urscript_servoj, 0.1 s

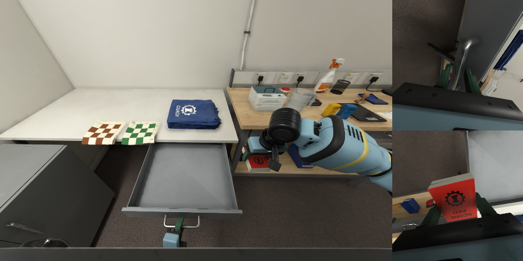R joints 80 51 -66 119 67 -96 62, 450 -233 991, 21 -1 -98, -1 100 -1, 73. L joints 40 31 -103 119 -38 -85 10, 277 62 775, 81 -18 -56, 57 -1 82, 32. Torso joints 485. Base. Head 0 42. Camera 139 0 1415, 74 0 -67, 0 -100 0
servoj([1.4049, 0.8815, -1.1543, 2.0779, 1.1731, -1.6740, 1.0766]) # right
rq_move(85) # right
servoj([0.7018, 0.5400, -1.8011, 2.0783, -0.6673, -1.4799, 0.1761]) # left
rq_move(181) # left
set_torso([0.485])
set_base([0.000, 0.000, 0.0000])
set_head([0.0007, 0.7321])

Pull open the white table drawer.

servoj([1.4017, 0.8668, -1.1586, 2.0893, 1.1652, -1.6816, 1.0992]) # right
rq_move(107) # right
servoj([0.6893, 0.5589, -1.8135, 2.1353, -0.6879, -1.5087, 0.1515]) # left
set_base([0.000, 0.000, -0.0001])
set_head([-0.0013, 0.7321])
